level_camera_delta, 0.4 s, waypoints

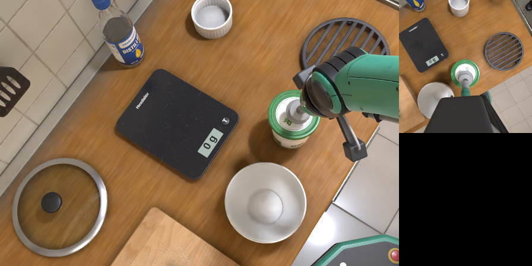R 79 823 300, -12 97 22, 87 0 49, 40. Camera 965, -11 95 31, 99 12 0

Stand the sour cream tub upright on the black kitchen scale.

R495526506499500500500
